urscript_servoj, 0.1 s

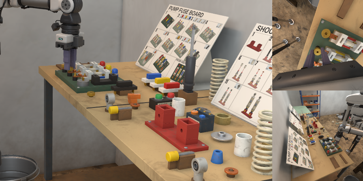R joints -52 96 85 135 82 90 6, 564 -92 826, 0 0 -100, 100 2 0, 22. Torso joints 526. Base. Camera -728 -1085 1208, 84 46 -28, 50 -87 6
servoj([-0.9099, 1.6726, 1.4778, 2.3587, 1.4302, 1.5645, 0.0986])
rq_move(203)
set_torso([0.526])
set_base([0.000, 0.000, 0.0000])

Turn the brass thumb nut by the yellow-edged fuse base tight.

servoj([-0.9071, 1.6479, 1.4681, 2.3563, 1.4414, 1.5903, 0.5858])
rq_move(254)
